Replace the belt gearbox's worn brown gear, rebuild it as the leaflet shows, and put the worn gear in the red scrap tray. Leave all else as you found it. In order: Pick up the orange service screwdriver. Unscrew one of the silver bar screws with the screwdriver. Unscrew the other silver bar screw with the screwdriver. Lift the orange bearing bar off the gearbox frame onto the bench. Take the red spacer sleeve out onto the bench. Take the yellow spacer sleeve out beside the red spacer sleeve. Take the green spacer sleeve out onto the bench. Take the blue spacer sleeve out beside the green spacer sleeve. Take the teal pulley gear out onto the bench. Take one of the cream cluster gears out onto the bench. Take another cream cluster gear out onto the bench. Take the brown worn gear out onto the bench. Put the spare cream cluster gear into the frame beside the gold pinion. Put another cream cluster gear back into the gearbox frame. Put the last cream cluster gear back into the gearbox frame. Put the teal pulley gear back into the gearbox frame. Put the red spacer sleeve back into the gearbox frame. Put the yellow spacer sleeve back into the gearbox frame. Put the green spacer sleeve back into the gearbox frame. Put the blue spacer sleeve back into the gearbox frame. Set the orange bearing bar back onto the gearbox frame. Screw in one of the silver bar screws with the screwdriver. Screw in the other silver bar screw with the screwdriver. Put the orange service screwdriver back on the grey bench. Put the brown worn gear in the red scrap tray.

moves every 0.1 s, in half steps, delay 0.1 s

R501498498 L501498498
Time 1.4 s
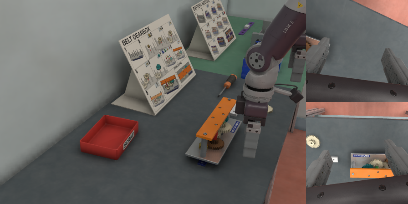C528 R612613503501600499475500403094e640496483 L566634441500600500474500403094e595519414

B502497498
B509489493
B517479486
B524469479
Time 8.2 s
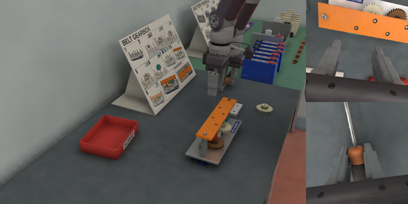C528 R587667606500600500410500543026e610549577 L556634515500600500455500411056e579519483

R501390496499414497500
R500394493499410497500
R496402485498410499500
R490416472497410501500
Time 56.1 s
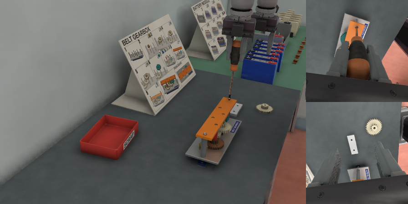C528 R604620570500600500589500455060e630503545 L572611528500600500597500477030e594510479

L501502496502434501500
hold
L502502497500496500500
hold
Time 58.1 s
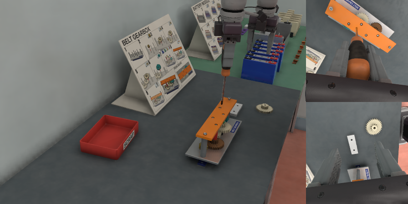C528 R604620570500600500589500455060e630503545 L560606506501600500482501402030e591503465

L481496453499608502500
L479498452500608500500
L478498454500610500500
L478496454499610502500
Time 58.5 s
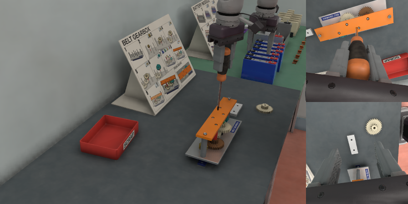C528 R604620570500600500589500455060e630503545 L555606496501600501414501448030e591502459

L477496455499610502500
L478496454499610502500
L478496454499610502500
L480496455499610502500
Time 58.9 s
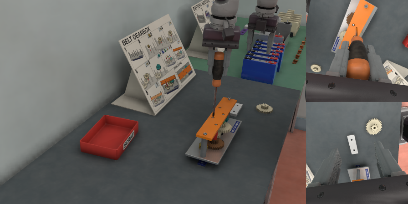C528 R604620570500600500589500455060e630503545 L550606486500600501405500530030e589501455

L480498455499610502500
L478498454499610502500
L480496455500608500500
L480496455500608500500
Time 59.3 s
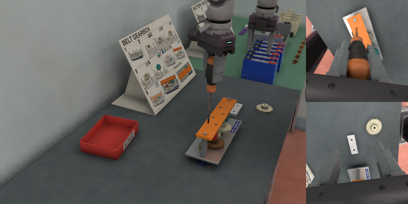C528 R604620570500600500589500455060e630503545 L545606476500600500460500591030e588500451

L481498460499598502500
L490498476499558502500
hold
L503496499500502500500
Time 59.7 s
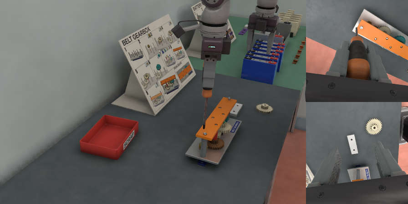C528 R603620570500600500589500455060e630503545 L541605470500600500515500599030e586500448

L503498499
hold
hold
hold
hold
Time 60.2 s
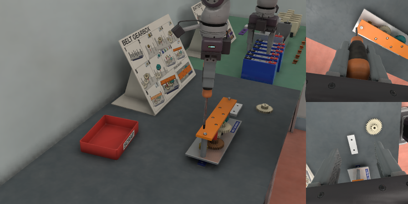C528 R604620570500600500589500455060e630503545 L541605470500600500515500599030e586500448

L504498501
hold
hold
hold
L508508513500504500500
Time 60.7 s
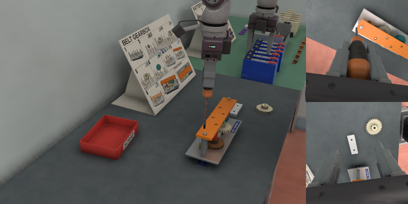C528 R604620570500600500589500455060e630503545 L541605470500600500515500599030e586500448

L515518527500508500500
L513520521
L505518506
L501514498
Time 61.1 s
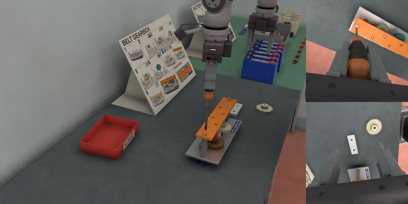C528 R604620570500600500589500455060e630503545 L543609474500600500519500598030e585501450

L502510497
L502508497
L501510498500492500500
L501506498500452500500
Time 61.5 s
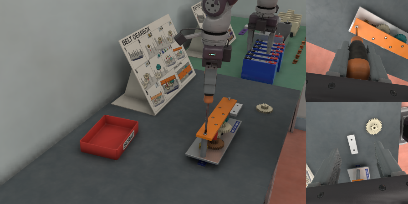C528 R604620570500600500589500455060e630503545 L543612474500600500518500598030e584503451

L502506497500408500500
L502504497500388500500
L501504498500384500500
L501504498500386500500
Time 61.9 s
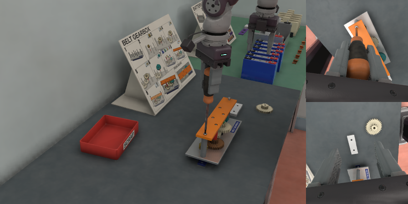C528 R604620570500600500589500455060e630503545 L543612474500600500451500587030e583503451

L502504497500384500500
L502504497500384500500
L502502497500384500500
L502502497500386500500
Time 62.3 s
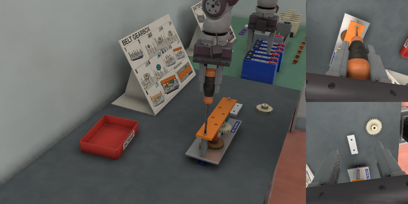C528 R604620570500600500589500455060e630503545 L543612474500600500401500517030e583503451

L502502497501386498500
L502502497501386498500
L501502498500384500500
L503502499500384500500
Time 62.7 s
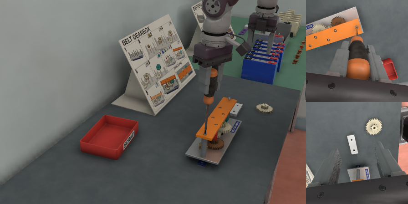C528 R604620570500600500589500455060e630503545 L543612473500600500424500434030e583503451

L503502499502386501500
L504502498502386501500
L501502498502386501500
L501502498500384500500
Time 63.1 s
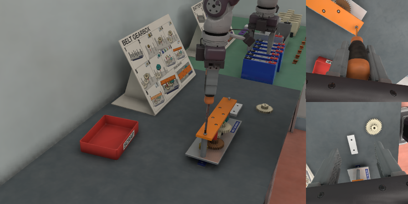C528 R604620570500600500589500455060e630503545 L544612473500600500502500400030e584503451

L501502498500384500500
L501502498500386500500
L501502498500386500500
L501502498500384500500
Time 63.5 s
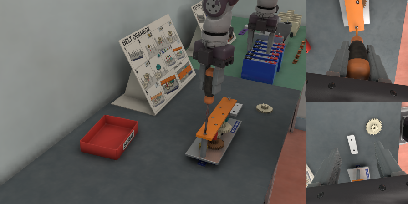C528 R604620570500600500589500455060e630503545 L544612474500600500579500439030e584503451

L501502498499384502500
L501502498499386502500
L501502498500386500500
L501502498500384500500
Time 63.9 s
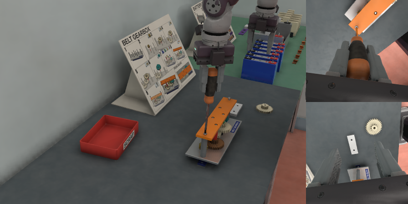C528 R604620570500600500589500455060e630503545 L544612474500600500597500523030e584503451

L501502498500394500500
L501502498500436500500
L501502498500476500500
hold
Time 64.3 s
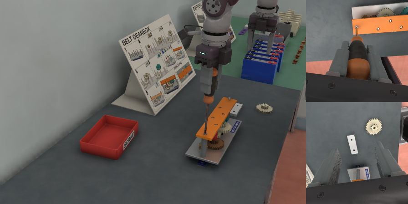C528 R604620570500600500589500455060e630503545 L543612474500600500566500575030e583503451

hold
L501494498
L503488499500510500500
L503488499500548500500
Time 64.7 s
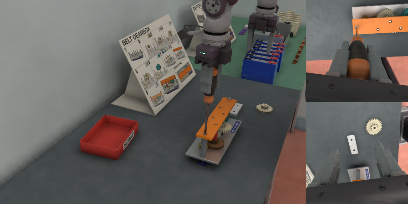C528 R603620570500600500589500455060e630503545 L543612474500600500566500575030e584503451

L504494498500590500500
L502498497500608500500
L501498498500612500500
L501498498500610500500
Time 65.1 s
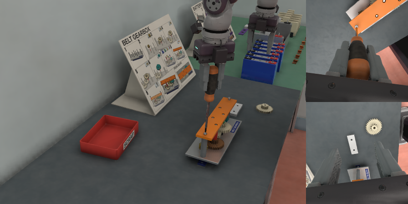C528 R604620570500600500589500455060e630503545 L544611474500600500599500517030e584502451

L502498497500612500500
L502498497501612498500
L502498497501610498500
L502498497500610500500
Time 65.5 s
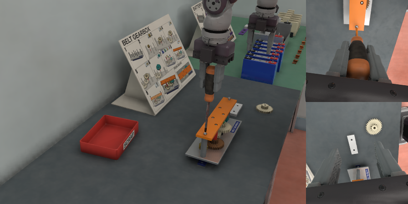C528 R604620570500600500589500455060e630503545 L544611474500600500577500436030e584502451

L502498497500612500500
L501498498500612500500
L499498497500612500500
L499498497500612500500
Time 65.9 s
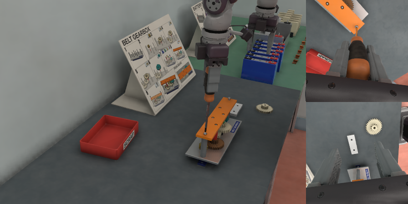C528 R604620570500600500589500455060e630503545 L543611474500600500501500400030e584502451

L501498498500610500500
L501498498500612500500
L501498498500612500500
L501498498500610500500
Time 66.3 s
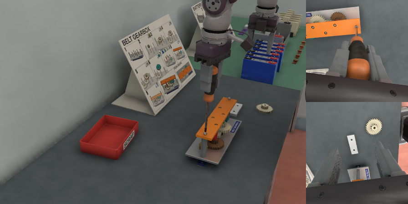C528 R604620570500600500589500455060e630503545 L543611473500600500424500435030e584502451

L500498500500612500500
L500498500500612500500
L503498499500612500500
L503500499502612501500
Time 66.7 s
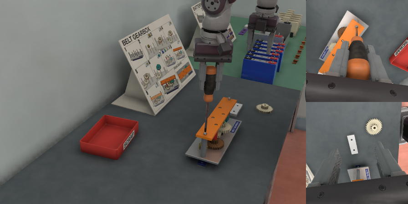C528 R604620570500600500589500455060e630503545 L543611474500600500401500515030e584502451

L501500498502604501500
L501500498500562500500
L501498498500522500500
hold
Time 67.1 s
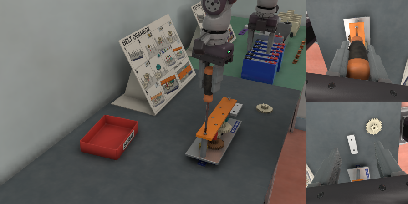C528 R604620570500600500589500455060e630503545 L543611474500600500427500569030e584502451

L503498499
hold
hold
L503500499
L503506499
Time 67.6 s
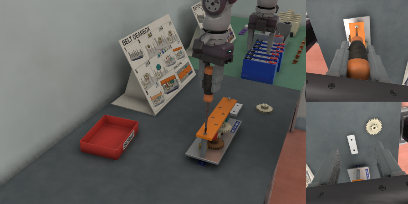C528 R604620570500600500589500455060e630503545 L543611474500600500428500569030e584502451

L501510498500492500500
L501506498500452500500
L504502498500410500500
L504502498500392500500
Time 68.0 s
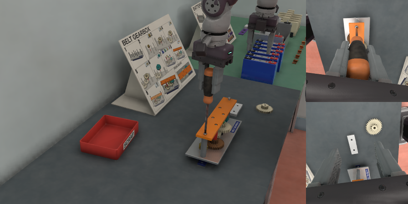C528 R604620570500600500589500455060e630503545 L543612474500600500418500557030e583503451

L502502497500388500500
L502502497501388498500
L502502497501388498500
L504502498500390500500
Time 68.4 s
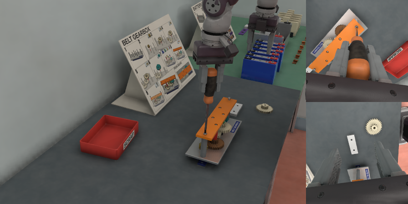C528 R604620570500600500589500455060e630503545 L543612474500600500403500476030e583503451

L504502498500390500500
L504502498502388501500
L502502497503388499500
L501502498503390499500
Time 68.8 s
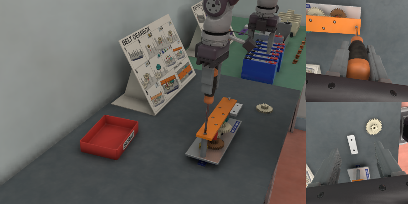C528 R604620570500600500589500455060e630503545 L543612474499600499454499411030e584502451

L503502499500388500500
L503502499500388500500
L503502499502388501500
L503502499502390501500
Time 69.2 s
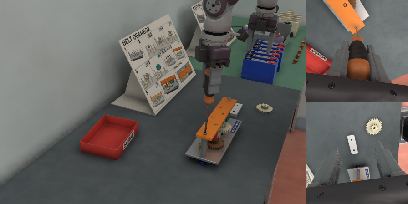C528 R604620570500600500589500455060e630503545 L544612474500600499537499407030e584502451

L501502498502390501500
L501502498502388501500
L501502498502388501500
L501502498502388501500
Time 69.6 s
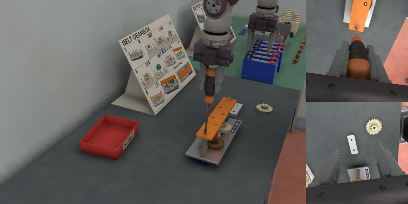C528 R604620570500600500589500455060e630503545 L544612474500600500595500467030e584502451

L501502498500388500500
L501502498500390500500
L501500498500398500500
L503494499500436500500
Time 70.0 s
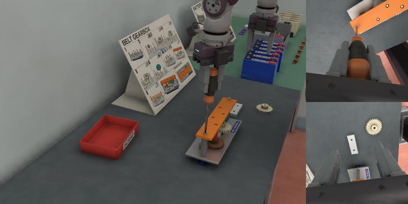C528 R604620570500600500589500455060e630503545 L544612474500600500587500550030e584502451

L503486499500484500500
L503488499500544500500
L504494498500590500500
L504498498500608500500
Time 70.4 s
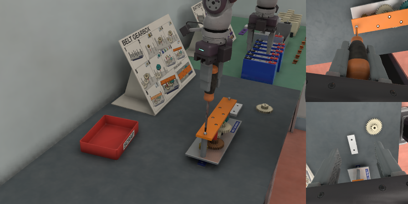C528 R604620570500600500589500455060e630503545 L544610474500600500580500560030e585502451

L502498497500612500500
L502498497501612498500
L502498497501610498500
L502498497500610500500
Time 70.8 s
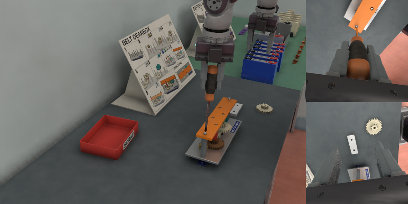C528 R604620570500600500589500455060e630503545 L544610474500600500598500479030e585502451

L502498497500612500500
L502498497500612500500
L501498496500612500500
L499498497500612500500
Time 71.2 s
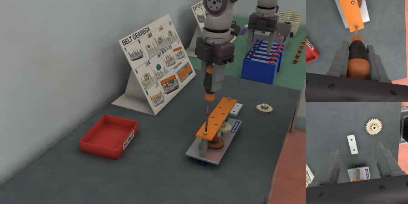C528 R604620570500600500589500455060e630503545 L544610474500600500548500412030e585501451

L499500497500612500500
L501498498500610500500
L501498498500612500500
L501498498500612500500
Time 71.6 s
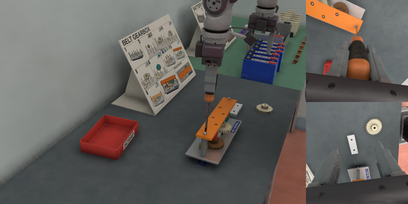C528 R603620570500600500589500455060e630503545 L543610473500600500465500406030e585502451

L500498500500612500500
L500498500500610500500
L500498500500612500500
L501498498500612500500
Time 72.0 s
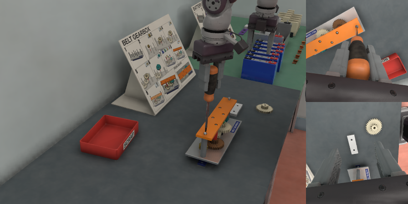C528 R604620570500600500589500455060e630503545 L543610474500600500406500466030e584502451

L501498498499612502500
L502498501502610501500
L502500501500604500500
L501500498500564500500
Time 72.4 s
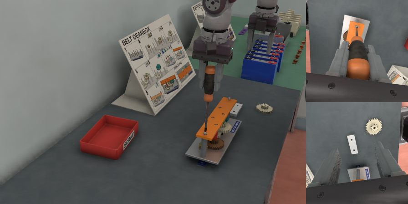C528 R604620570500600500589500455060e630503545 L543610474500600500413500550030e584502451

hold
L501498498502502501500
hold
L504496498500500500500
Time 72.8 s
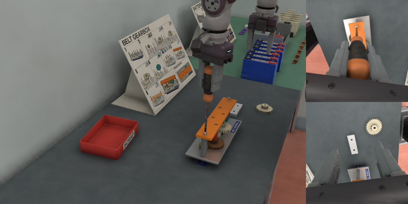C528 R604620570500600500589500455060e630503545 L543611474500600500431500572030e584502451

hold
L501498498
L499500497500502500500
L499502497
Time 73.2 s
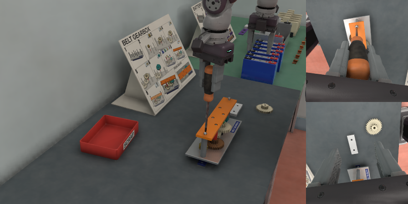C528 R604620570500600500589500455060e630503545 L543611474500600500431500572030e584502451

L501506498
L504508498500492500500
L504506498500452500500
L502502497499410502500
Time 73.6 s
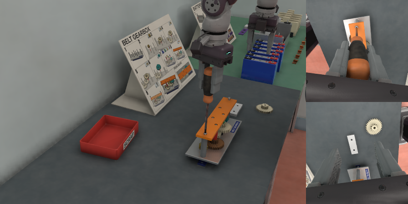C528 R604620570500600500589500455060e630503545 L543612474500600500430500571030e583502451

L502502497500392500500
L501502496500388500500
L502502497500388500500
L502502497500386500500
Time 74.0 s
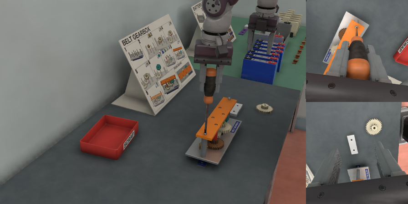C528 R604620570500600500589500455060e630503545 L543612473500600500400500503030e583502451

L502502497500388500500
L502502497500388500500
L501502498500388500500
L501502498500386500500
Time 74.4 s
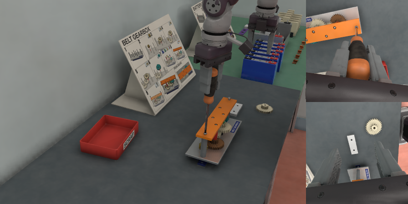C528 R604620570500600500589500455060e630503545 L543612473500600500433500426030e583502451

L502502497500386500500
L502502497499386502500
L501502498499388502500
L501502498499388502500
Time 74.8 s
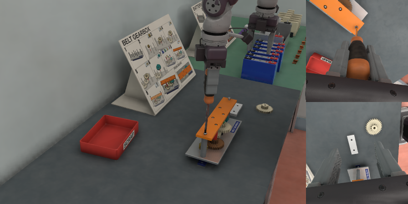C528 R604620570500600500589500455060e630503545 L543612473500600500514500401030e583502451

L502502497499388502500
L502502497499388502500
L501502498499386502500
L501502498499386502500
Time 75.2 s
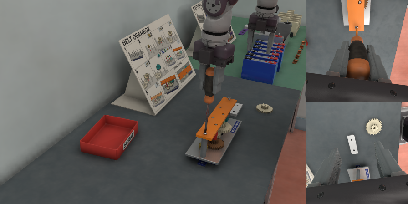C528 R604620570500600500589500455060e630503545 L544612474500600500584500446030e583502451

L502502497499388502500
L501502496499388502500
L499502497500386500500
L499500497499396502500
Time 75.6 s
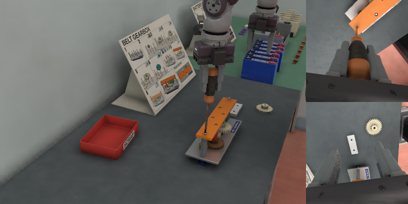C528 R604620570500600500589500455060e630503545 L544612474500600500596500530030e584502451

L501492498499436502500
L502486497499486502500
L502488497499544502500
L504494498500590500500
